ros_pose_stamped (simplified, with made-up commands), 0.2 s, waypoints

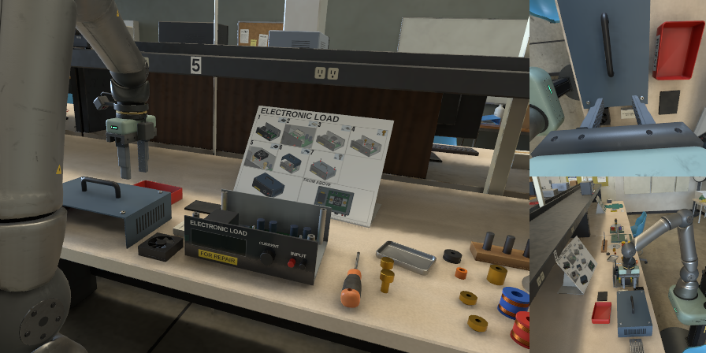R 448 144 145, 0 1 -100, 100 -1 0, 50. Base. Camera -194 -362 388, 91 28 -30, 31 -95 6
pose: {position: {x: 0.4479, y: 0.1440, z: 0.1446}, orientation: {x: -0.710, y: -0.704, z: -0.003, w: 0.002}}
gripper: {position: 0.0504}
base: {forward: 0.0000, left: 0.0000, turn_left: 0.000}

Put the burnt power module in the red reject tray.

pose: {position: {x: 0.4495, y: 0.0896, z: 0.1444}, orientation: {x: -0.710, y: -0.704, z: -0.001, w: 0.001}}
base: {forward: -0.0001, left: 0.0000, turn_left: 0.000}
